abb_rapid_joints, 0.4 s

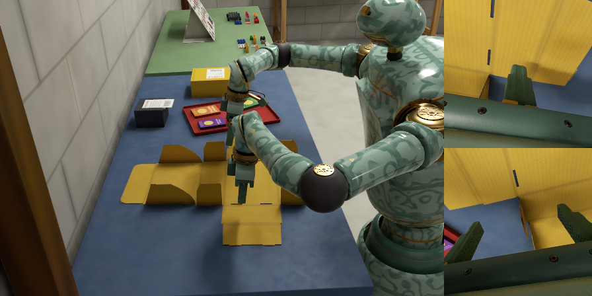R joints 103 32 -82 100 116 -114 106, 573 -128 106, 20 -1 -98, 2 100 0, 110. L joints 102 39 -88 107 116 -108 101, 538 163 62, 11 0 -99, 1 100 0, 0. Torso joints 187. Base. Camera 523 1128 768, 5 -87 -50, -100 -4 -5
T_ROB_R: MoveAbsJ [103.3,31.7,-81.8,100.1,115.8,-113.9,105.9], vmax, fine, tool0;
T_ROB_R: g_MoveTo 110.0;
T_ROB_L: MoveAbsJ [101.8,39.3,-87.5,106.6,115.7,-107.5,100.7], vmax, fine, tool0;
T_ROB_L: g_MoveTo 0.0;
Set_torso [187.2];
Set_base [0.0,0.0,0.0];

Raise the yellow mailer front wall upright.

T_ROB_R: MoveAbsJ [100.5,32.9,-83.9,105.3,114.3,-111.9,109.1], vmax, fine, tool0;
T_ROB_L: MoveAbsJ [104.5,43.4,-92.0,122.4,123.3,-107.5,112.5], vmax, fine, tool0;
T_ROB_L: g_MoveTo 0.4;
